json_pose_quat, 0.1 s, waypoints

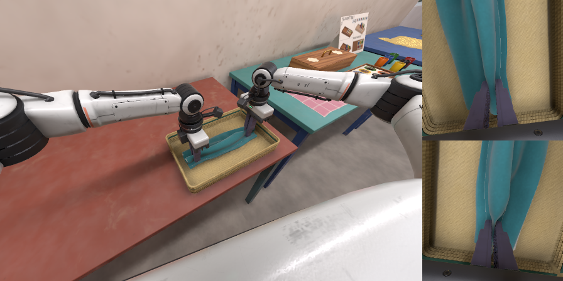R 501 -310 829, 1 0 -100, 98 21 1, 5. L 449 -62 827, 0 1 -100, -98 -21 0, 11. Base. Head -18 50. Camera 143 -24 1288, 61 -20 -77, -31 -95 0
{"right": {"position": [0.501, -0.310, 0.829], "rotation": [0.001, 0.627, 0.779, 0.004], "gripper": 0.005}, "left": {"position": [0.449, -0.062, 0.827], "rotation": [0.003, -0.777, 0.629, 0.002], "gripper": 0.011}, "base": [0.000, 0.000, 0.000], "head": [-0.315, 0.874]}

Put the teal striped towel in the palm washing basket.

{"right": {"position": [0.501, -0.310, 0.828], "rotation": [0.001, 0.630, 0.776, 0.000], "gripper": 0.000}, "left": {"position": [0.449, -0.062, 0.826], "rotation": [-0.001, -0.776, 0.630, 0.000], "gripper": 0.006}, "head": [-0.313, 0.874]}
